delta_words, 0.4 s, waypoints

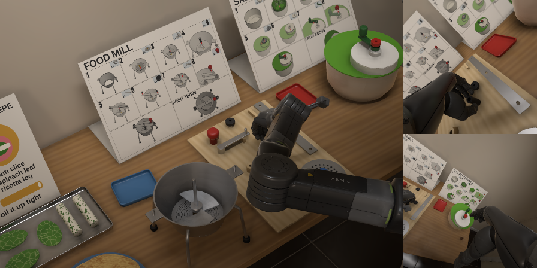R 458 907 1306, 0 100 0, -41 0 91, 96, tips 15 -12 123, 21 106 124, 4 106 125, -13 107 122, -28 104 102. L 123 1302 1303, 0 100 0, 42 0 -91, 22, tips 15 -29 125, 21 -67 125, 4 -65 126, -13 -66 121, -28 -68 109. Base. Camera 1350, -4 70 72, 100 6 0

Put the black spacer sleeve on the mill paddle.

R right 0 L right 0 close 15t500492500i500507501m500510500r500508500l500508500 B500500500
